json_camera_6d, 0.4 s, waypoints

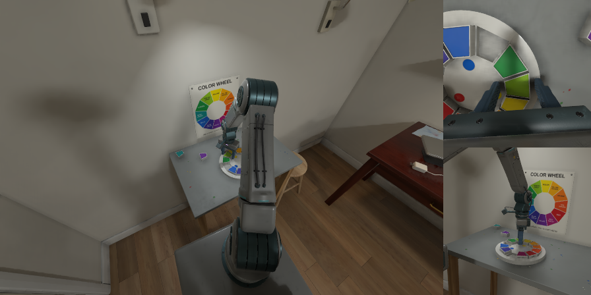R 39 43 949, 0 69 72, -85 -38 36, 60. Base. Camera 749, 0 -69 -72
{"arm": {"position": [0.039, 0.043, 0.949], "rotation": [-0.525, 0.614, -0.589, -0.851, -0.380, 0.362], "gripper": 0.060}, "base": [0.000, 0.000, 0.000]}

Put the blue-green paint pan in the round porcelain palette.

{"arm": {"position": [0.017, 0.022, 0.928], "rotation": [-0.643, 0.553, -0.530, -0.766, -0.466, 0.443], "gripper": 0.060}, "base": [0.000, 0.000, 0.000]}
